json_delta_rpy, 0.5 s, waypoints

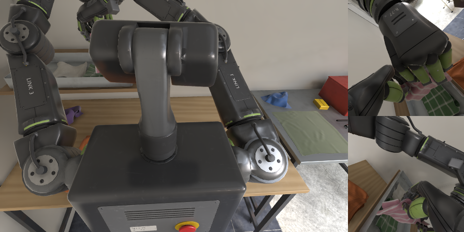R 471 221 563, 33 13 -93, -5 99 12, 0, tips 15 47 121, 22 60 125, 4 59 124, -12 56 122, -27 57 109. L 568 225 568, 25 14 -96, -4 99 13, 0, tips 17 -47 121, 21 -61 125, 4 -60 125, -13 -55 122, -27 -57 110. Base. Camera -201 -7 777, 76 -5 -65, -6 -100 1

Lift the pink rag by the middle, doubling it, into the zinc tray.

{"right": {"position": {"x": -0.9, "y": -0.6, "z": 1.0}, "rotation": {"roll": 0.1, "pitch": -0.1, "yaw": 0.0}, "thumb": {"thumb_x": 3.5, "thumb_y": 20.6, "thumb_z": -11.0}, "index": {"index_x": -2.0, "index_y": -17.4, "index_z": -7.0}, "middle": {"middle_x": 0.3, "middle_y": -6.2, "middle_z": -3.0}, "ring": {"ring_x": 0.2, "ring_y": -1.2, "ring_z": 0.3}, "little": {"little_x": 0.2, "little_y": 0.7, "little_z": -0.1}}, "left": {"position": {"x": 0.0, "y": -1.1, "z": 0.6}, "rotation": {"roll": 0.1, "pitch": -0.1, "yaw": 0.0}, "thumb": {"thumb_x": 1.5, "thumb_y": -18.8, "thumb_z": -9.6}, "index": {"index_x": -1.1, "index_y": 17.7, "index_z": -7.0}, "middle": {"middle_x": 0.3, "middle_y": 7.8, "middle_z": -3.4}, "ring": {"ring_x": 0.0, "ring_y": -0.7, "ring_z": 0.0}}, "base": {"forward": 58.8, "left": 89.6, "turn_left": 0.0}}
